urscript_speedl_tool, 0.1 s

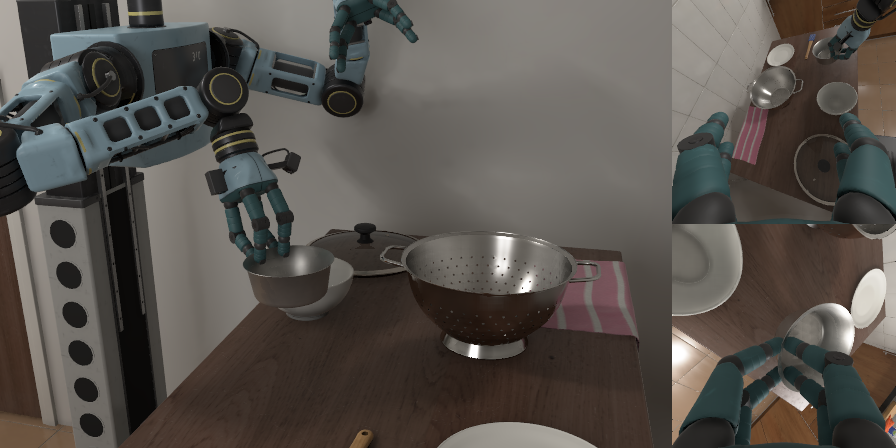R -99 340 915, 29 89 -37, 53 -46 -71, 0, tips 19 -6 129, 19 7 130, -19 7 130, -19 -6 130. L 60 100 1267, 19 65 -74, -93 36 8, 112, tips 19 66 131, 19 -66 131, -19 -66 131, -19 66 131. Camera 496, -1 31 95, 100 2 0

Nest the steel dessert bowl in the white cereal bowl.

speedl(in_tool([0.173, -0.125, -0.079, 0.12, -0.06, 0.16]), a=5) # right
rq_move(255) # right
set_thumb([0.000, 0.000, 0.000]) # right
set_index([0.000, 0.000, 0.000]) # right
set_middle([0.000, 0.000, 0.000]) # right
set_ring([0.000, 0.000, 0.000]) # right
speedl(in_tool([-0.004, -0.002, -0.003, 0.00, 0.00, 0.00]), a=5) # left
rq_move(0) # left
set_thumb([0.000, 0.000, 0.000]) # left
set_index([0.000, 0.000, 0.000]) # left
set_middle([0.000, 0.000, 0.000]) # left
set_ring([0.000, 0.000, 0.000]) # left
